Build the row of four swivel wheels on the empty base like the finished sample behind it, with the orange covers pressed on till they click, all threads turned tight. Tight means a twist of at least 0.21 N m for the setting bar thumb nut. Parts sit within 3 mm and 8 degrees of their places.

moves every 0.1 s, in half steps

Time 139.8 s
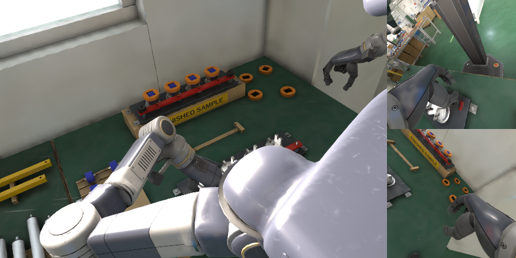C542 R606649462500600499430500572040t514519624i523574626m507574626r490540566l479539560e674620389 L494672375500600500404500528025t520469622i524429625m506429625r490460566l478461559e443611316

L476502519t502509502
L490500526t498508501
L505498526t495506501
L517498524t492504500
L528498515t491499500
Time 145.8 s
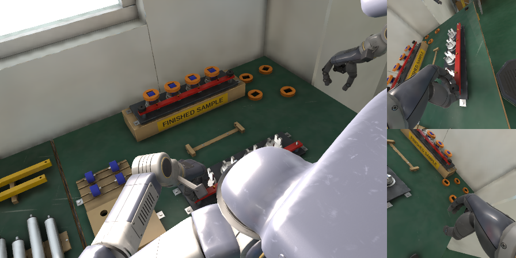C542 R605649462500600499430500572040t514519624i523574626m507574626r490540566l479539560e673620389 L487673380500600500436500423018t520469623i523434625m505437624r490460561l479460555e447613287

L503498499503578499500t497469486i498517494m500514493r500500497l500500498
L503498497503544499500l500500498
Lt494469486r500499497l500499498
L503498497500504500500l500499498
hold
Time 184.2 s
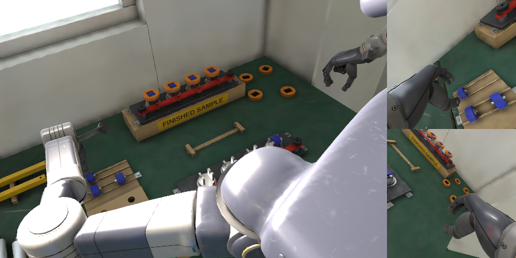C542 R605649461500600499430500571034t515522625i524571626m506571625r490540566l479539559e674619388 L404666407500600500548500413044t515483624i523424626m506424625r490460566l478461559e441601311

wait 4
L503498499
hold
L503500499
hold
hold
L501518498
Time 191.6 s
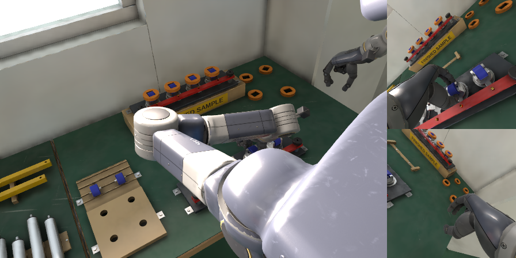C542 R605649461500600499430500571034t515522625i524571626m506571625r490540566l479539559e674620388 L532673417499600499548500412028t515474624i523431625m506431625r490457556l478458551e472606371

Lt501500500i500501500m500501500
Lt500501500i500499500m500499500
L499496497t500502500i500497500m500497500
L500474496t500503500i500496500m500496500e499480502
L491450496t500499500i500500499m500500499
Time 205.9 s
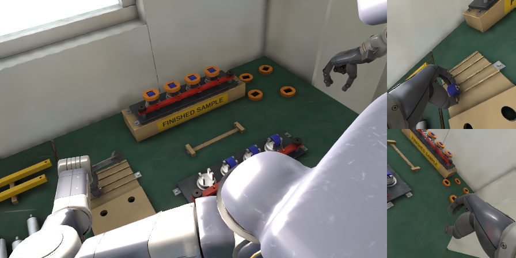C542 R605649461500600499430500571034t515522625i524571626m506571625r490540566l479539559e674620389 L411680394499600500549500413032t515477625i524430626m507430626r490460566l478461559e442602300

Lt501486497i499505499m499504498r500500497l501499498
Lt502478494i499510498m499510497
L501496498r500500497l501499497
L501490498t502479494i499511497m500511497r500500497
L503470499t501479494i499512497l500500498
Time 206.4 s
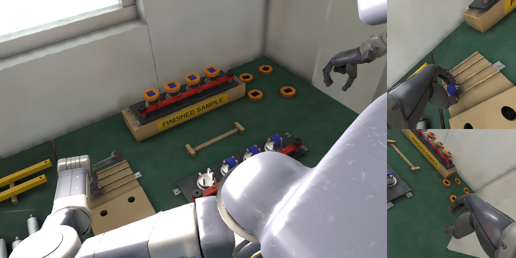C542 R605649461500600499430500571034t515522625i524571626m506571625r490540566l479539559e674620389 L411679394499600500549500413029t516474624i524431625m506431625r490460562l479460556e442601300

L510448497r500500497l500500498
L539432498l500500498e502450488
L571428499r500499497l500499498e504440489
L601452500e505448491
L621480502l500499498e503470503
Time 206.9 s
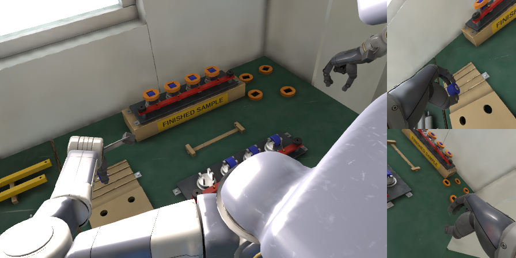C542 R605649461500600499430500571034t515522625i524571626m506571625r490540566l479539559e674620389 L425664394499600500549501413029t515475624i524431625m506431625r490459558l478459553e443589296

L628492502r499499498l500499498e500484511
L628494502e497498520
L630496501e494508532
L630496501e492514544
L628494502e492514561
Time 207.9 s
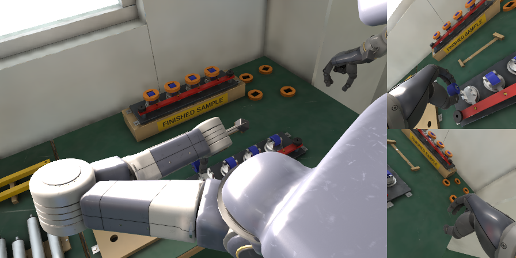C542 R605649461500600499430500571034t515522625i524571626m506571625r490540566l479539559e674621389 L491662397499600500549501413029t515475624i524431625m506431625r490458556l478458551e443594326

L529512496e507516533
L508514497e501512509
L499510497e498506499
L499504497e500502500
hold
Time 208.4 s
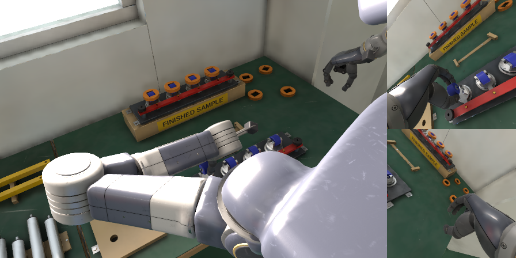C542 R605649461500600499430500571034t515522625i524571626m506571625r490540566l479539559e674620389 L495665396499600500549500413029t515475624i524431625m506431625r490458556l478458551e444596331

L501500498
hold
hold
L499500497
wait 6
L500508496499498504500t503479494r500499500
L501518496498498506500
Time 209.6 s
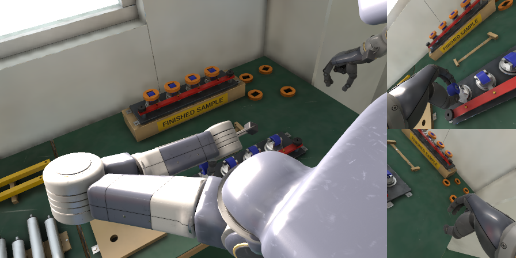C542 R605649461500600499430500571034t515522625i524571626m506571625r490540566l479539559e674620389 L495666396498600499549500413029t515475624i524431625m506431625r490458556l478458551e444597331

L503528497498498506500
L501532498
L499524497500500500500
L499514497
L501508498
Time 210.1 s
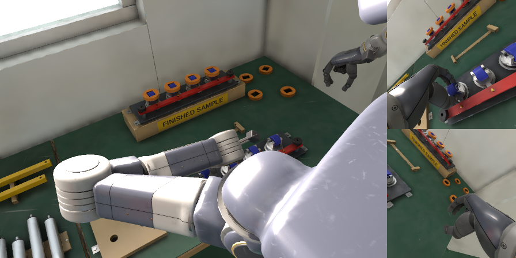C542 R605649461500600499430500571034t515522625i524571626m506571625r490540566l479539559e674620389 L495672396496600498550500413029t516475624i524431625m506431625r490457556l478458551e445601334

hold
hold
hold
R500488500t500492500i500508500m500508501 Lt501489498i499505499m500505499
R500480500t500484500i500516500m500517501 Lt500499500i500501500m500501500
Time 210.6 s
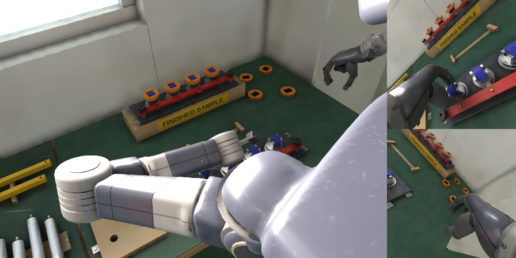C542 R605647462500600500430500571043t515518625i524576626m506576625r490540566l479539559e674620389 L495673396496600498550500413030t516475624i524431625m507431625r490457556l478458551e445602334

R500486500t500485500i500515500m500515500 Lt500501500i500499500m500499500
R501494498 L499496497t500502500i500497500m500497500e499488502
L500474496t500503500i500496500m500496500
L494446493500502500500t500505500i500495500m500496500r500501502l500501501
L470422482501508498500t500504500i500497500r500503503l501502505
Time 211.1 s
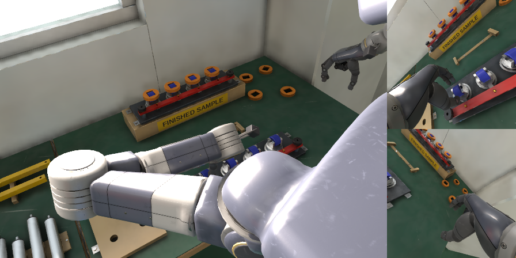C542 R606646462500600499430500571068t515505625i524588626m506588625r490540566l479539559e674619390 L494665396496600498549500413040t516480624i524425625m507426625r490458557l478459552e444597333

L443414465501512498500r500502506l500501503e479428381
L413436447501512498500m500499500r500501504l501502503e491436340
L393466438501512498500l501502503e510458317
L384480434501514496500t499500500r500500502e535468319
L380484433501514498500r500500502l500500502e553468338
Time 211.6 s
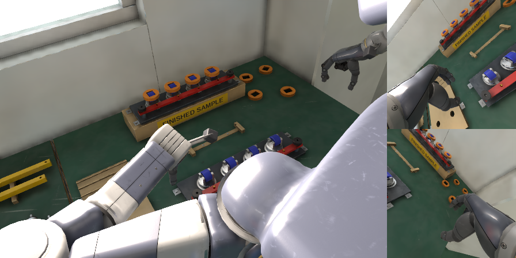C542 R605646461500600499430500571068t515505625i524588626m506588625r490540566l479539559e674619390 L468652381499600499538500407042t515482624i524425625m507425626r490460563l479462557e446583291

L380484433501514498500r500500502l500500502
L382484433501514498500r500500502
L385484437501514498500r500500502
L394486440501512498500
L419494454500510500500l500499501
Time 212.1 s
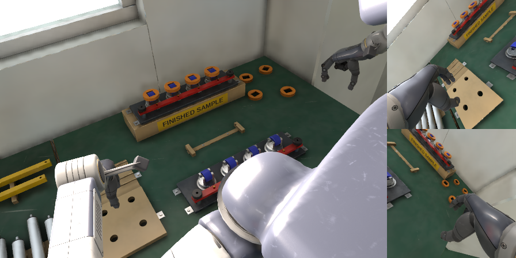C542 R605646462500600499430500571068t515505625i524588626m506588625r490540566l479539559e674619390 L437648364500600500527500404042t515482624i524425625m507425626r490460566l479462559e459584264

L446504467500508500500e508528484
L474504484
L494500493
hold
R501500498
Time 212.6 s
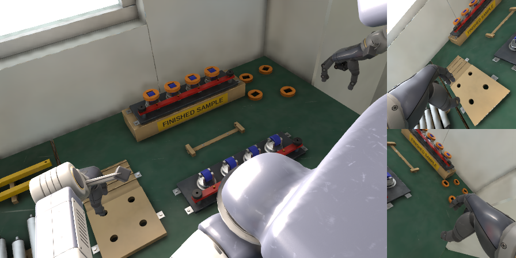C542 R605646462500600499430500571068t515505625i524588626m506588625r490540566l479539559e674619390 L432649361501600500525500403042t515482624i524425625m507425626r490460566l478461560e461588262

hold
hold
hold
R501500498
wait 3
B501497500
B506487500
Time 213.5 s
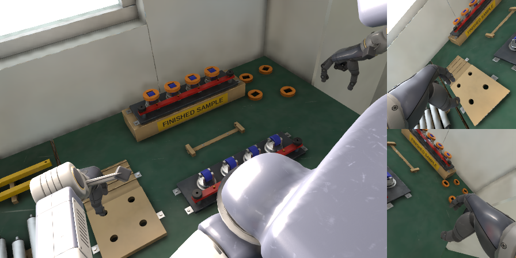C542 R605646462500600500430500571068t515505625i524588626m506588625r490540566l479539559e675619390 L432649361501600500525500403042t515482624i524425625m507425626r490460566l478461560e461587262

B512474500
B518462500
B521453500
B523447500
B524447500
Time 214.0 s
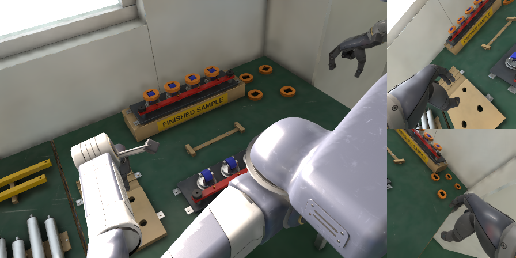C542 R619647481500600499430500572068t515505625i524588626m506588625r490540566l479539559e688620409 L446649381500600500525500403042t515482624i524425625m507425626r490460566l478461560e474587281

B523451500
B519458500
B514468500
B508481500
hold
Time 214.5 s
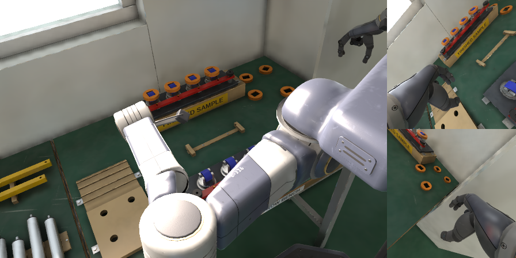C542 R633647500499600499430500571068t515505625i524588626m506588625r490540566l479539559e701619427 L460649399500600500525500403042t515482624i524425625m507425626r490460566l478461560e488588299

hold
hold
hold
hold
hold
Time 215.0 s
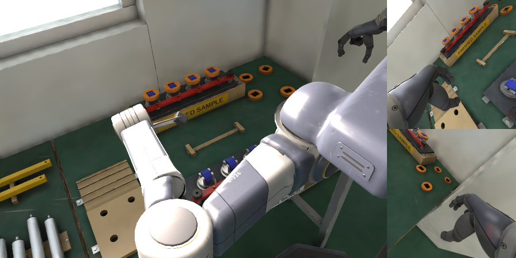C542 R632646499500600500430500571068t515505625i524588626m506588625r490540566l479539559e701619427 L459649398501600500525500403042t515482624i524425625m507425626r490460566l478461560e487587299

hold
hold
L500500496
hold
R496502494500502500500
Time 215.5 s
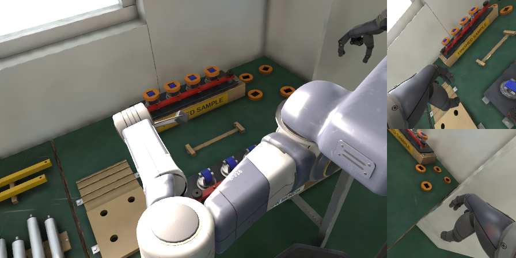C542 R632646499500600500430500571068t515505625i524588626m506588625r490540566l479539559e701619427 L459649398500600500525500403042t515482624i524425625m507425626r490460566l478461560e487587299

R477508481500506500500
R454516463500510500500
R428526442500516500500
R406534432500522500500e482514531
R393538444500524500500e462516567
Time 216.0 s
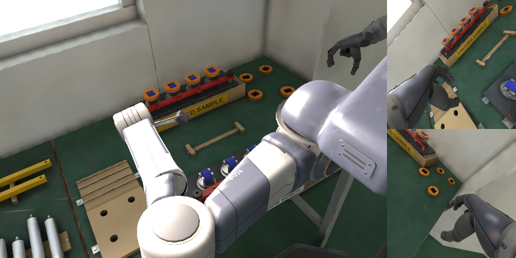C542 R617652488500600499439500579068t515505625i524588626m506588625r490540566l479539559e699622430 L459649398500600500525500403042t515482624i524425625m507425626r490460566l478461560e487587299

R389542472500526500500e435522597
R391544516502526501500e411524609
R398542555502524501500e399520603
R409538576500524500500e401514586
R427532579500522500500e411508564
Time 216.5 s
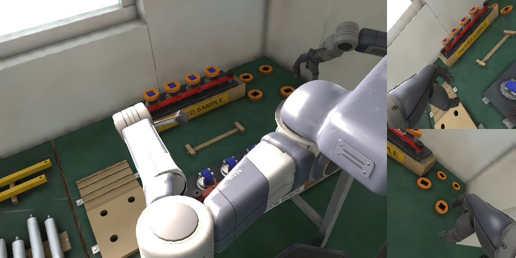C542 R588664494501600499459501591068t515505625i524588626m506588625r490540566l479539559e675628457 L459649399500600500525500403042t515482624i524425625m507425626r490460566l478461560e487587299

R449528562502516501500e434508539
R470522540502510501500e458508520
R488514519501506503500e482504508
Re496502500
R504500501
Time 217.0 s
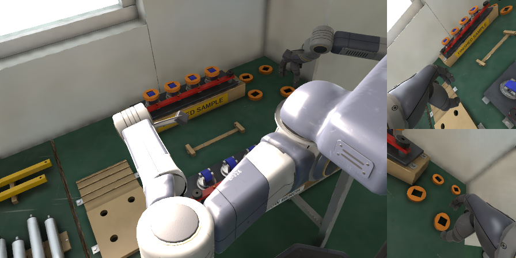C542 R579669504500600500467500594068t515505625i524588626m506588625r490540566l479539559e665629462 L459649398500600500525500403042t515482624i524425625m507425626r490460566l478461560e488587299

hold
hold
hold
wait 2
R504498500
hold
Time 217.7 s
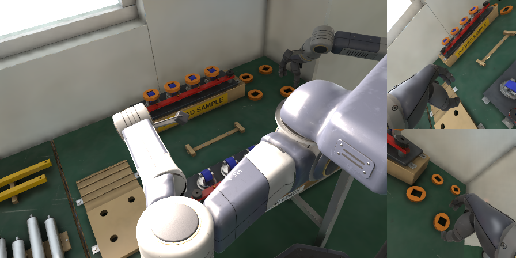C542 R580669504500600500467500594068t515505625i524588626m506588625r490540566l479539559e665629462 L459649398500600500525500403042t515482624i524425625m507425626r490460566l478461560e487587299

hold
R504518501
R505540504
R505552504
R503552503
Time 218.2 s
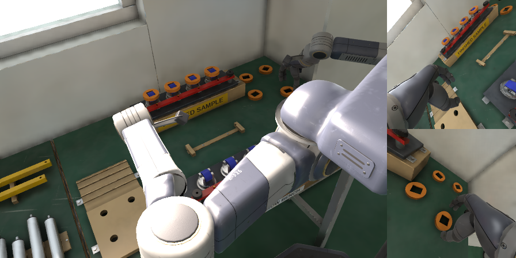C542 R580677505500600500467500594068t515505625i524588626m506588625r490540566l479539559e666633460 L459649398500600500525500403042t515482624i524425625m507425626r490460566l478461560e487587299

R504540501e498514493
R503526499e499506497
hold
R503502499
hold
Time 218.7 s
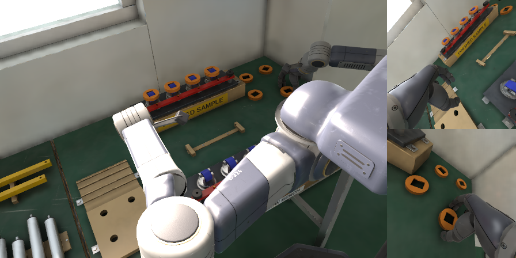C542 R580683505500600500467500594068t515505625i524588626m506588625r490540566l479539559e666635459 L459649398500600500525500403042t515482624i524425625m507425626r490460566l478461560e487587299

hold
Rt500503500i500497500m500496500
Rt500511500i500490500m500488500
Ri500490500
Rt500508500i500496500m500495500
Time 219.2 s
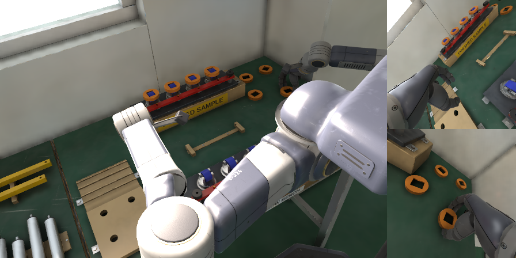C542 R580683505500600500467500594053t515511625i524580626m506579626r490540566l479539559e666635459 L459649398500600500525500403042t515482624i524425625m507425626r490460566l478461560e487587299

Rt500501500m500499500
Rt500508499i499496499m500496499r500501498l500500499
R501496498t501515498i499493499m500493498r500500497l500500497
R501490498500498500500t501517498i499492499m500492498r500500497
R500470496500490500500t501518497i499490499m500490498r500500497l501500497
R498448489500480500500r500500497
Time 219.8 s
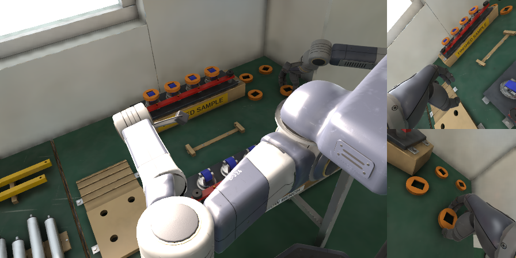C542 R580680505500600500464500593051t515513624i524580625m506579625r490540563l479539556e666634459 L459649398500600500525500403042t515482624i524425625m507425626r490460566l478461560e487587299

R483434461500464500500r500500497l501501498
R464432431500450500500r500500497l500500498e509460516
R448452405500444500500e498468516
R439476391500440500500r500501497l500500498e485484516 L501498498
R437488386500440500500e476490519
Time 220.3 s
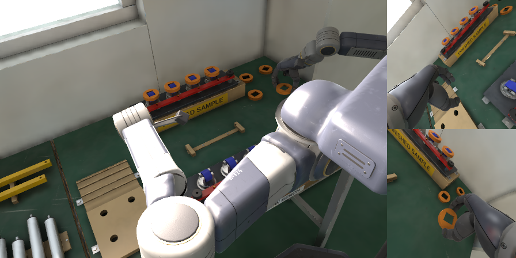C542 R569667485500600500427500568051t515513624i524579625m506578625r491540558l479540553e667626463 L459649398500600500525500403042t515482624i524425625m507425626r490460566l478461560e487587299

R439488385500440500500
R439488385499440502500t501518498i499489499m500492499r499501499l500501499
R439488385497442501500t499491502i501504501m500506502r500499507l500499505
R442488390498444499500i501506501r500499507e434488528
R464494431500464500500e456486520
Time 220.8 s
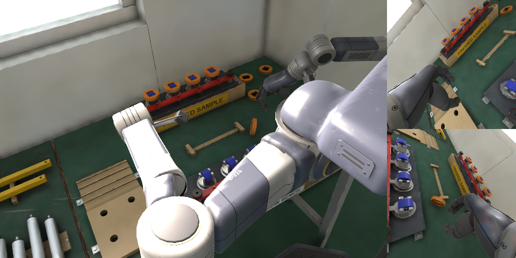C542 R553664454501600500402500518038t515521624i524574625m506575625r491540562l479539556e653623469 L459649398500600500525500403042t515482624i524425625m507425626r490460566l478461560e487587299

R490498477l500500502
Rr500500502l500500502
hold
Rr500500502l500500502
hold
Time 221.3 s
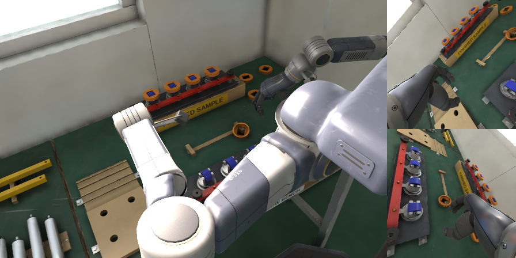C542 R551663451500600500401500513044t515517624i524576625m506576625r490540566l478539559e651623470 L459649398500600500525500403042t515482624i524425625m507425626r490460566l478461560e487587299

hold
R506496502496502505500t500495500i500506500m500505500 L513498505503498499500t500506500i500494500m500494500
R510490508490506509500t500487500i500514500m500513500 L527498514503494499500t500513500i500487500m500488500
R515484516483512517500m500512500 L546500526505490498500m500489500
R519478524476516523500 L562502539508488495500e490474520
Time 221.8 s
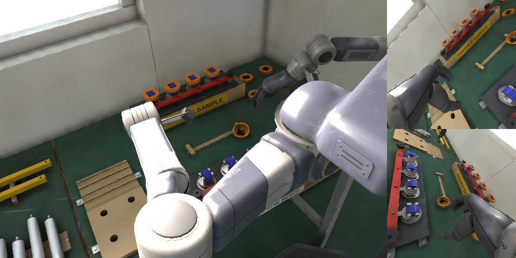C542 R552662453493600493402495518065t515507625i524588626m506587626r490540566l478539560e657626467 L464649402502600502529502404063t515492625i524414625m507414626r490460566l478461560e487586300

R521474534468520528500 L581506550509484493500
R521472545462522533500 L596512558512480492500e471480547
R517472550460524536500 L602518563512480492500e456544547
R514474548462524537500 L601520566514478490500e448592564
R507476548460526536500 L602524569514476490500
